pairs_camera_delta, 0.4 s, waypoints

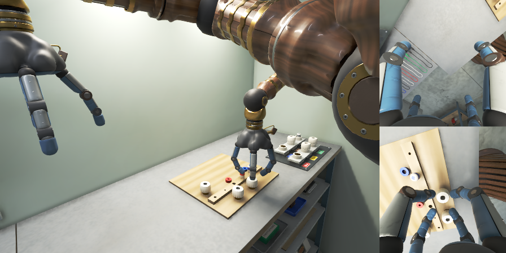R 249 175 786, 6 95 30, -28 30 -91, 56, tips 0 -38 179, 38 0 179, 0 37 179, -38 0 179. L -296 8 398, 5 95 29, 76 -23 61, 195, tips 0 110 179, 110 0 179, 0 -110 179, -110 0 179. Base. Camera 501, -5 -95 -30

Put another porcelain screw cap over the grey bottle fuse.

R: position x=+2 y=+39 z=+12 rotation rx=+0.0 ry=+0.0 rz=+0.2 grip=-1 thumb thumb_x=+0 thumb_y=+0 thumb_z=+0 index index_x=-1 index_y=+0 index_z=+0 middle middle_x=+0 middle_y=+0 middle_z=+0 ring ring_x=+0 ring_y=+0 ring_z=+0 | L: position x=+0 y=+0 z=+0 rotation rx=+0.1 ry=+0.0 rz=+0.0 | base forward=+0 left=+0 turn_left=+0.0
